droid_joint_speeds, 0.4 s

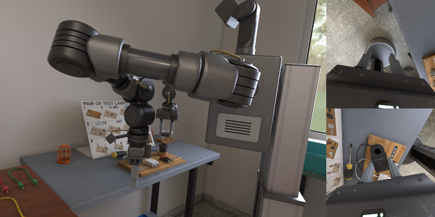R joints 108 36 -114 138 -71 1 94, 380 -242 140, 1 -1 -100, -100 -9 -1, 39. L joints 99 28 -117 143 -69 -13 41, 336 212 83, 0 0 -100, 35 -94 0, 50. Torso joints 747. Base. Camera 62 835 403, 30 -95 -12, -95 -31 9

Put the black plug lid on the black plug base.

[-0.37, -0.48, -0.01, -0.01, 0.03, -0.38, -0.92, 0.73, 0.01, -0.01, 0.00, 0.00, 0.00, 0.01, 0.02, 0.54, -0.002, 0.000, 0.000, 0.000]
